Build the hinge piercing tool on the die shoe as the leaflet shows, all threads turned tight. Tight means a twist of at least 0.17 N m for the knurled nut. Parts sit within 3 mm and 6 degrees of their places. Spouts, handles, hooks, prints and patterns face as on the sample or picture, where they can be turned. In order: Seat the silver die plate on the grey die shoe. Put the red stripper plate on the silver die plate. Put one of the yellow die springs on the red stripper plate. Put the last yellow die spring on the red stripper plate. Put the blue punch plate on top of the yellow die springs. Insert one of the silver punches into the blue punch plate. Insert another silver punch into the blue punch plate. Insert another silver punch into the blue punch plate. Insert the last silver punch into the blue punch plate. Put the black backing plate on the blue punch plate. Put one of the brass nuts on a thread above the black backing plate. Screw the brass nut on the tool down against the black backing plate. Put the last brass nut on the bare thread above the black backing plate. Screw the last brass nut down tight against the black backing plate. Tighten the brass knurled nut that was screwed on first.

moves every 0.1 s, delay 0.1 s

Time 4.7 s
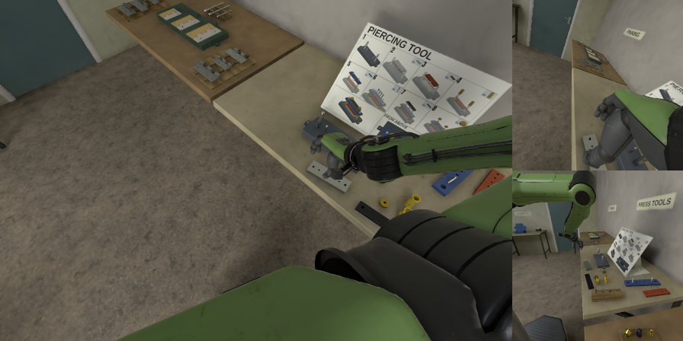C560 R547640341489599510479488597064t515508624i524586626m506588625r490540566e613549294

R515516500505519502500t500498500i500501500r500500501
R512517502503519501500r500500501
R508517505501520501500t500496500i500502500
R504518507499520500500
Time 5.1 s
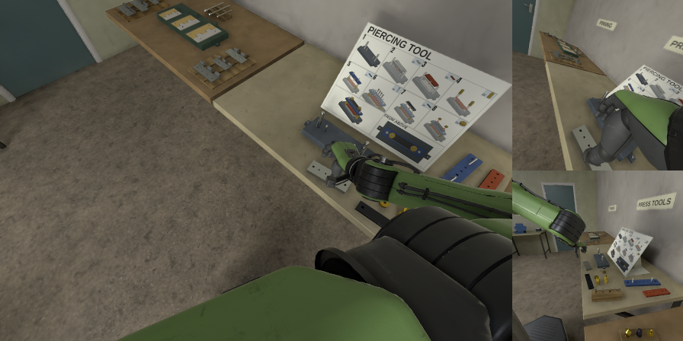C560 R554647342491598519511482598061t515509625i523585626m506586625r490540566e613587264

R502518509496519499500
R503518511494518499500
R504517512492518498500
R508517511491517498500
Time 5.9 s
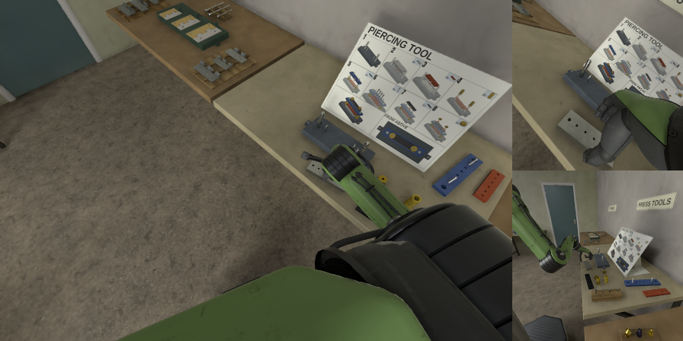C560 R560661349500600502554499584063t515508625i524586626m506586625r490540566e588616264

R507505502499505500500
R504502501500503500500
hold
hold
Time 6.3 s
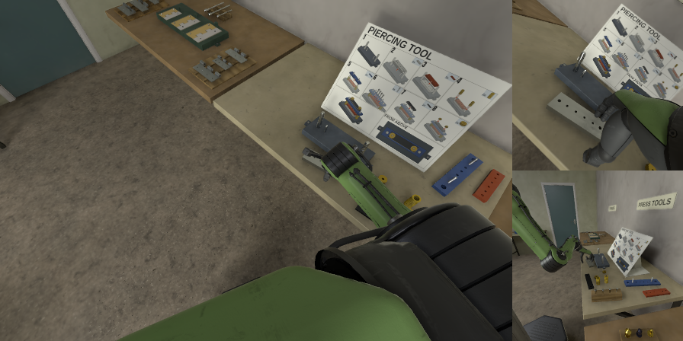C560 R562663349500600500560500580063t515508625i524586626m506586625r490540566e587617266

R499497507
R497495516
R495493524
R495491527
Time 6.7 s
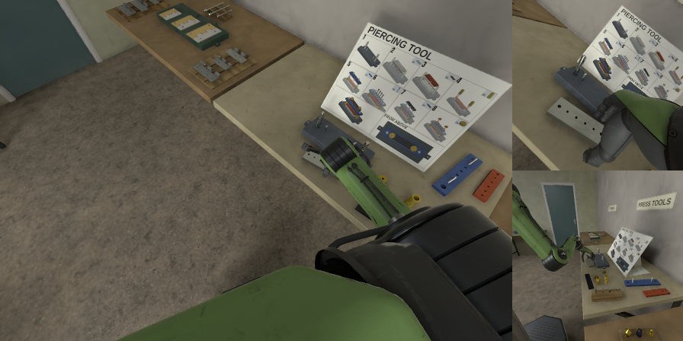C560 R561662355500600500560500580063t515508625i524586626m506586625r490540566e583618270

R496492522
R498495514
R499498506
hold
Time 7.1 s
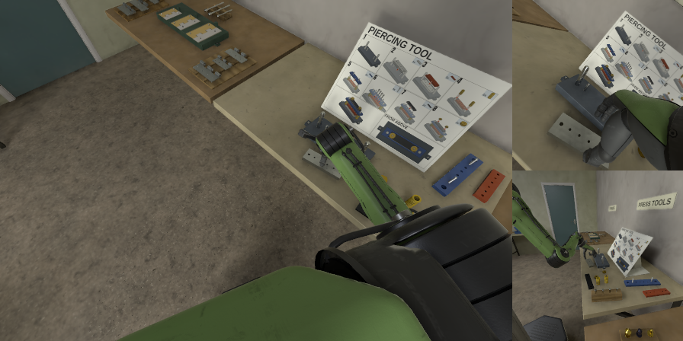C560 R560660362500600500560500580063t515508625i524586626m506586625r490540566e580619275

hold
hold
R500502500500501500500
R500509500e500509500
R500517500e500518500
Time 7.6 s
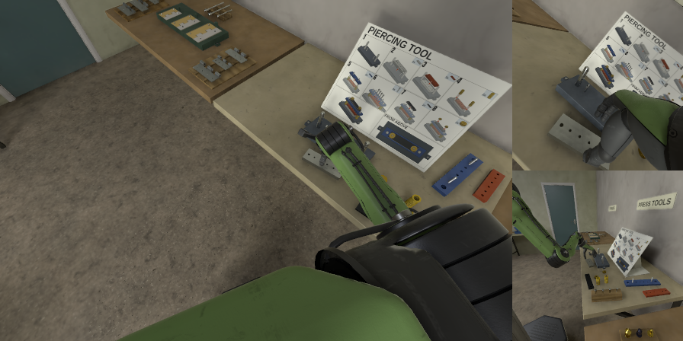C560 R560660362500600500560500580063t515508625i524586626m506586625r490540566e579620276

R500523500e500523500
R500524500e500523499
R499522500e500522500
R499515500e500517500
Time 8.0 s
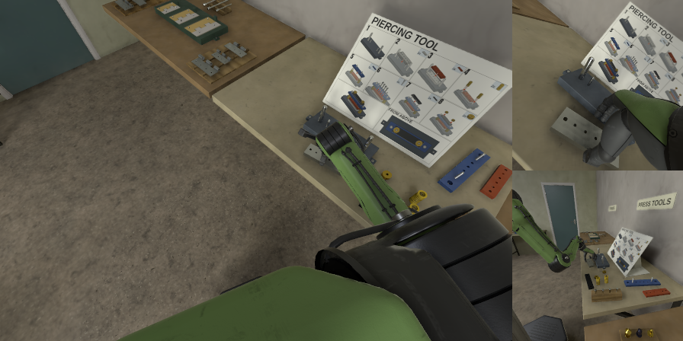C560 R560660362500600500560500580063t515508625i524586626m506586625r490540566e579619276

hold
hold
R500509501498500501500m500503501
hold
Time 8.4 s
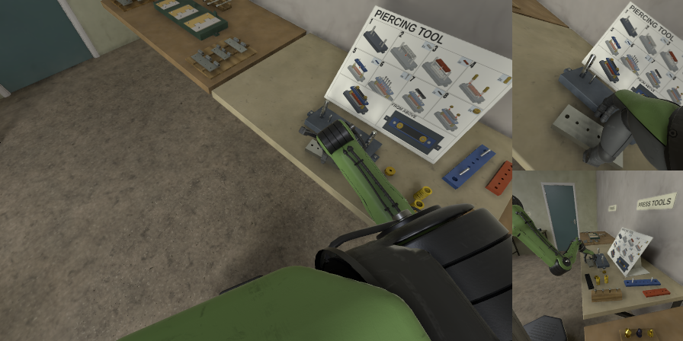C559 R561657363501600502560498580061t515508625i524586626m506582625r490540566e581618277

Rm500506502
R498509500t500505500i500496500m499497501
Rm499496501
Ri500496500m499495500
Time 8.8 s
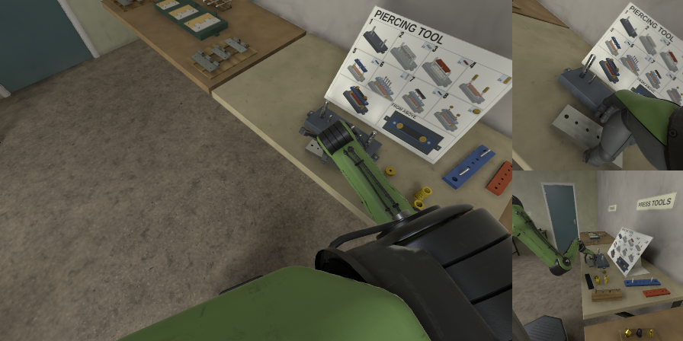C559 R561657363501600502560498580060t515509625i524585626m507582625r490540566e581618277

Rt500504500i500495500m500495500
Rt500499500
Rt500499500i500495500
Ri500495500m499495500
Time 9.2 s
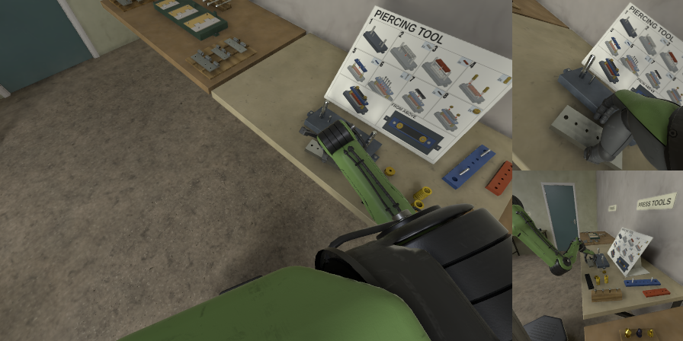C559 R561657363501600502560498580052t515512625i523578626m507578625r490540566e581618277

Ri500495500m499496501
Ri500494500m500501501
Ri500494500m500502500
Rt500502500i500498500m500499500
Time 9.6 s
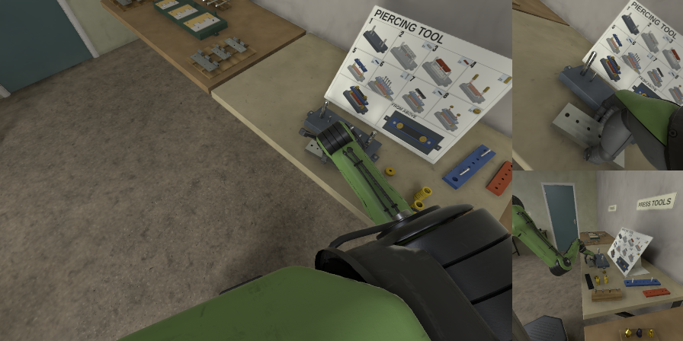C560 R560659362501600501560499580047t515511625i524573626m506573626r490540566e580619276

Rt501518498i499492498m500491498r500500498
Rt502533493i498485496m499485495r500500497
Rt503541488i498480494m499481493r500500497
Rr500500497
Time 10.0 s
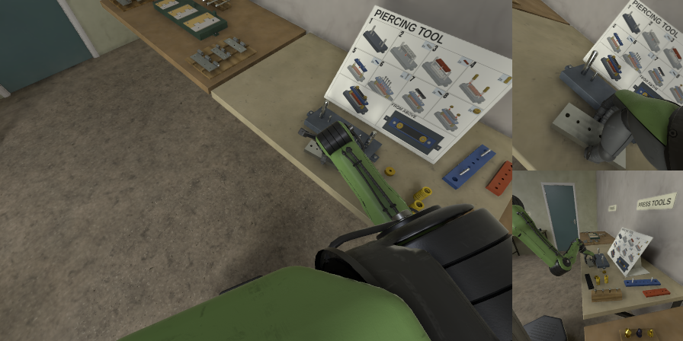C560 R560659362500600500560500580042t515514624i523571625m506571625r490540564e580619276

Rt504541487i498478493m499480492r500500497
Rr500500497
Rr500500497
hold
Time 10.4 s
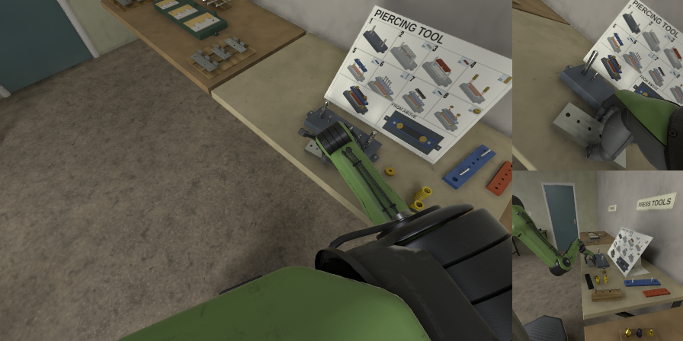C560 R560659362500600500560500580041t515514624i523571625m505571625r490540560e580619276

R500499500r500501497
R500495500e500494500
R500487500e500486500
R499477500r500501499e500479501
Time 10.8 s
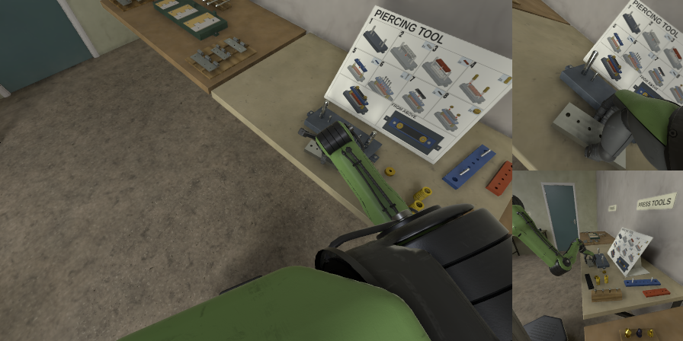C560 R560660362500600500560500580041t515514624i523571625m505571625r490541557e579619276

R499470499e501477502
R499465500e501475503
R499469500e500476502
R499474500e500477501
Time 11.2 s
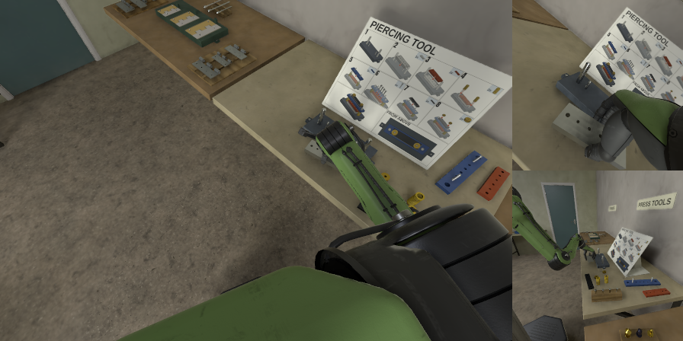C560 R560658362501600500560499580041t515514624i523571625m505571625r490542556e580619276

R499476499e499478500
R499477499e499478500
R499483499e499481499
Re499491499
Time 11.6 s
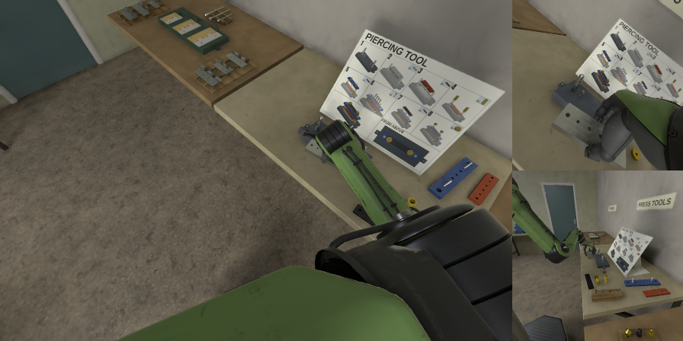C560 R560658362501600500560499580041t515514624i523571625m505571625r490542556e580619276

hold
hold
hold
hold
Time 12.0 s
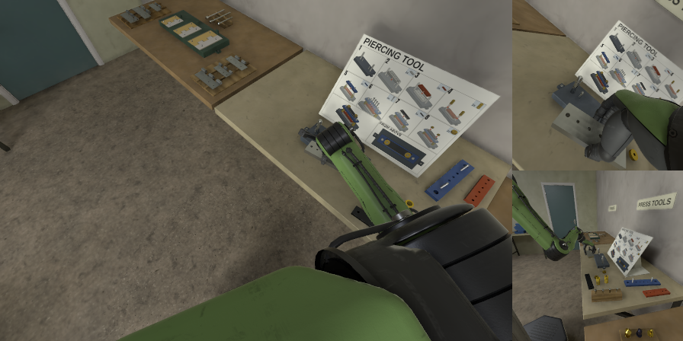C560 R560660362500600500560500580041t515514624i523571625m505571625r490542556e580619276

R502495505500502500500
R506493511500504499500
R511490519500506499500
R515487525500507499500
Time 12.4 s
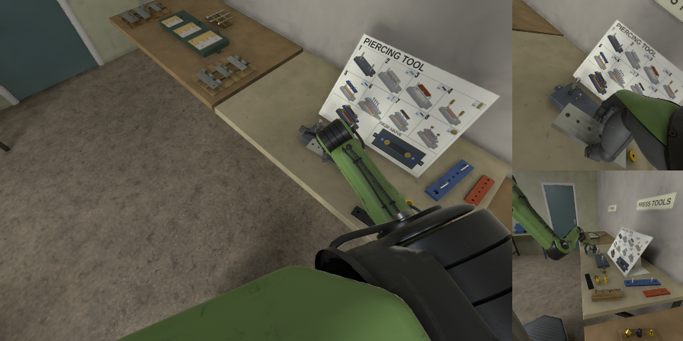C560 R562659364501600500563500578041t515514624i523571625m505571625r490542556e579619278

R520484531501508498500t502541487r500501500
R523485534502508499500
R524496532502506500500
R522508527501505501500
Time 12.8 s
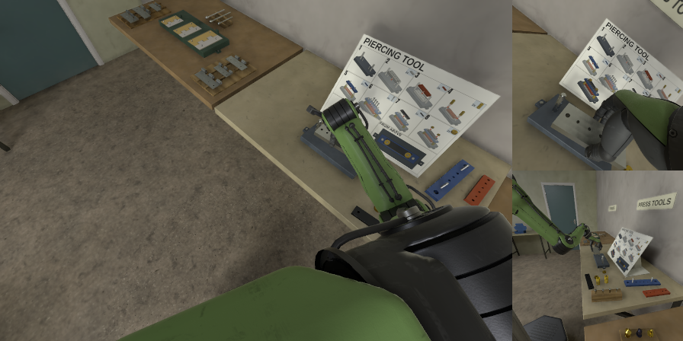C560 R571654379503600501572497570041t514514624i523571625m505571625r490543556e577614291

R513518516500502502500
R504521506499500502500
R500518499499498501500
R499510498
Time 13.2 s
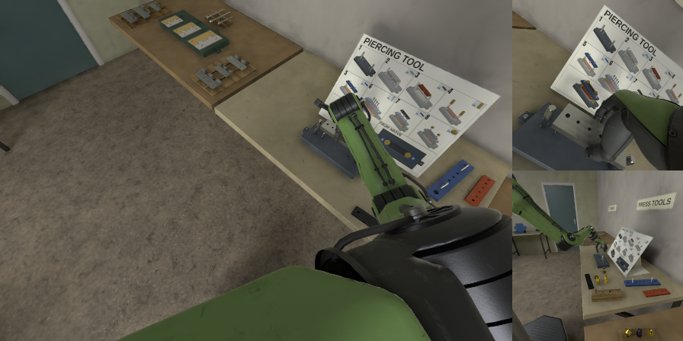C560 R576662385501600500574500568041t514514624i523571625m505571625r490543556e574613294

hold
R499499499
hold
hold
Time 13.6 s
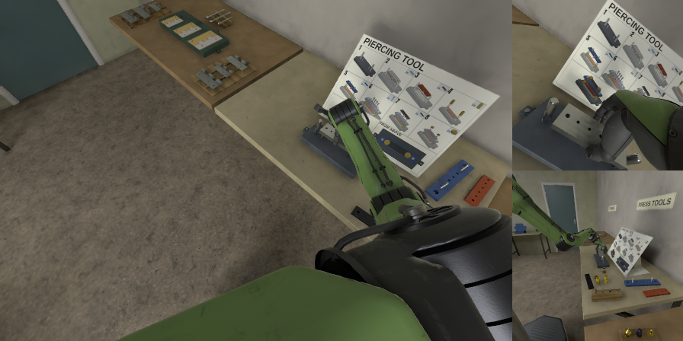C560 R576665384500600500573500569041t514514624i523571625m505571625r490543556e574614294

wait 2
R497497500
hold
R497497499
R498497499500500500500t504541487m500479492
hold
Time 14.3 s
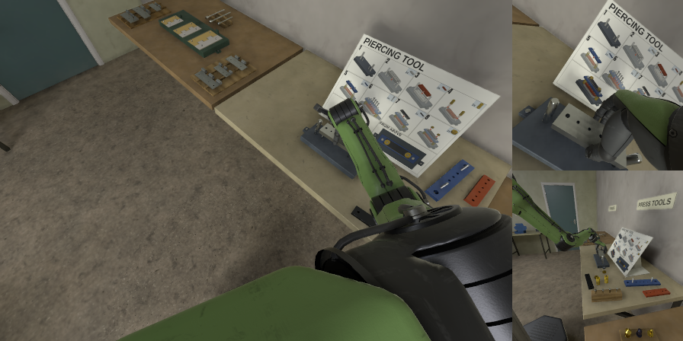C560 R576665384500600500573500569041t514514624i523571625m505571625r490543556e573614294

hold
R498497500
hold
R498497499501501501500
hold
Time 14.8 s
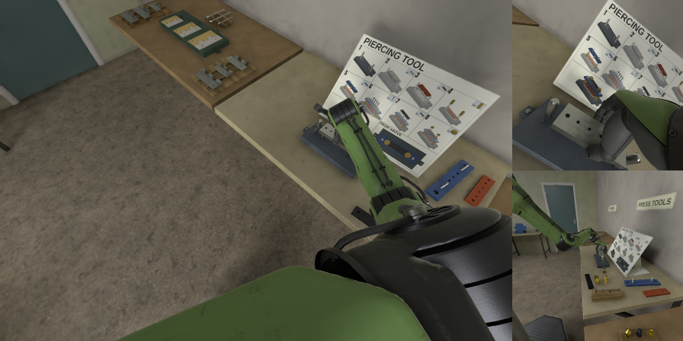C560 R576665384500600500573500569041t514514624i523571625m506571625r490543556e573614294

hold
hold
hold
R498502499e500505501
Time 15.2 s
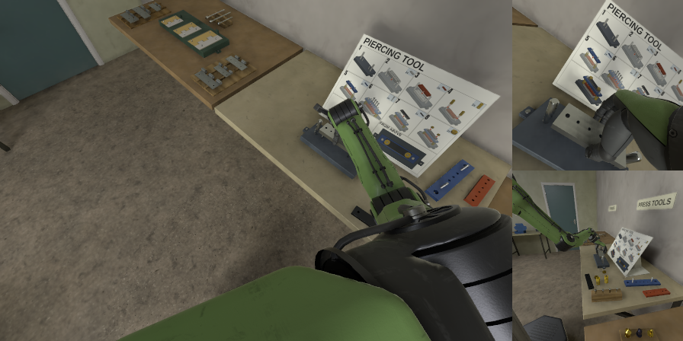C560 R576665384500600500573500568041t514514624i523571625m506571625r490543556e573614294

R498510499e499513501
R498518499e499519501
R499522500e498521501
R498523500e498521501
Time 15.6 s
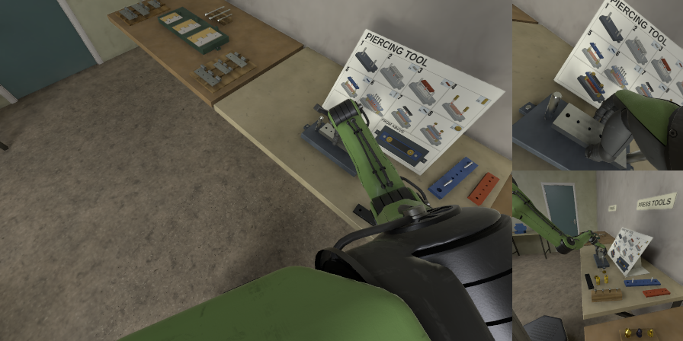C560 R576665385500600501573500568041t514514624i523571625m506571625r490543556e574613294

R498523500e499522501
R499520499499500500500e500522500
R500518498e501516499
R500513498e500508498
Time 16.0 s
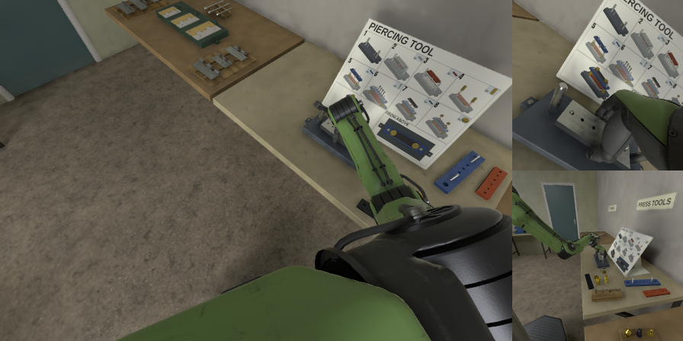C559 R575662386500600501573499568037t513517624i523569625m505568625r490543556e574613296

R500499502500500500500t506541487i498478494m500481493
R501499501
hold
hold
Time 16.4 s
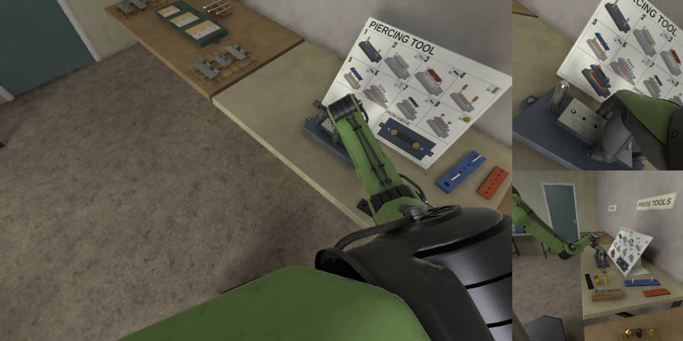C559 R575663385499600500574500567034t512517624i523567625m506565625r490543556e573614295

hold
Rt505532492i499485496m500487495
R499498501t502511499i500495499m500495499
Rt500499500i500501500m500501500
R499498501t500498500i500502500m500502500
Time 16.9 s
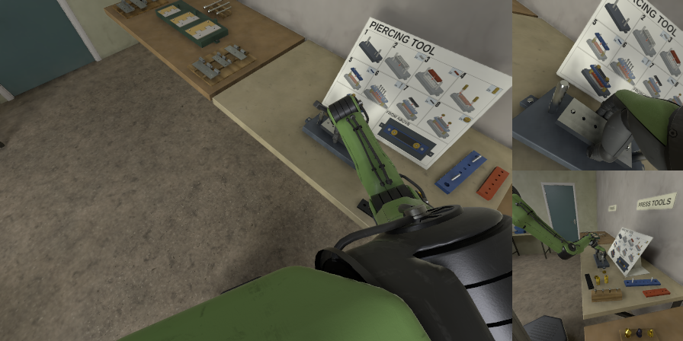C560 R575663385499600500574500567037t512515624i523567625m506565625r490543556e573614295

Rt500498499i500504500m500504500
Rt500497500i500504500m500504500
Rt502492500i500513500m500516500r500498504
Rt502492500i500515500m500520499r500499505
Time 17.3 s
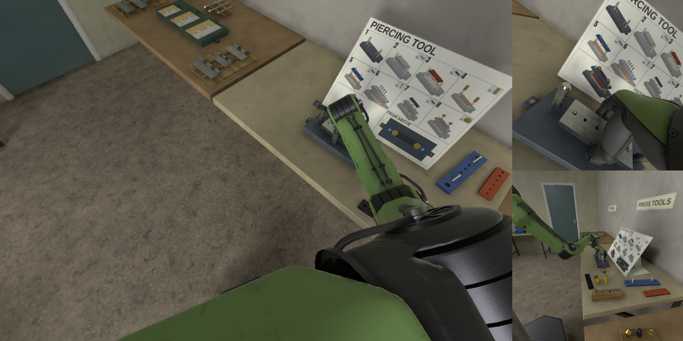C560 R575662385500600501574500568045t512511624i523572625m506571625r490543556e573614295

R501500498t502497500i500511500m500516499r500499505
R501500499t502501500i500504500m500505499r500499505
Rm500498500r500499505
R500500500500500500500r500499504
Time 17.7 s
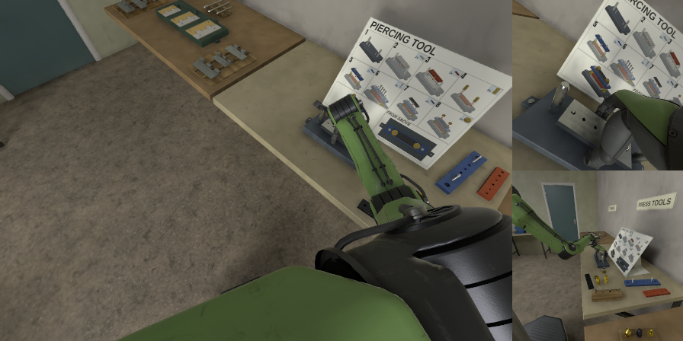C560 R575662385500600501574500568064t515507624i523585625m506588625r490541563e573614295

hold
hold
R500501500
R501501500
hold
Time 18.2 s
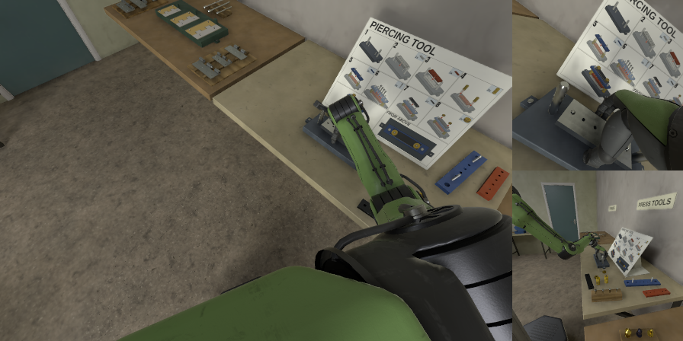C560 R575662385500600501574500568062t515508624i523585625m506586625r490540566e573614295

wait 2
R500499500
R500493500e501494499
R500484500e501485499
R500478499e501479499
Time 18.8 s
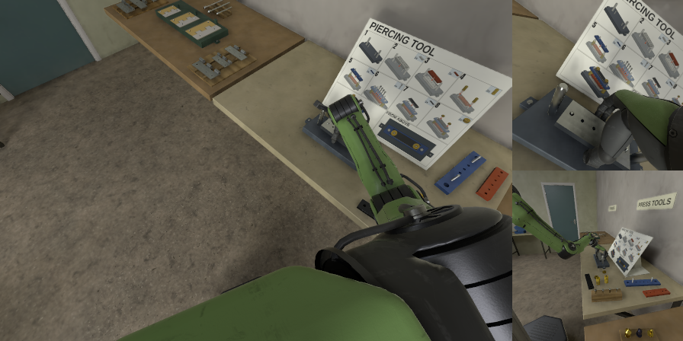C560 R575662385500600501574500568062t515508624i523585625m506585625r490540566e573615295

R500479499e500478499
R500484499e500484499
hold
R500499500
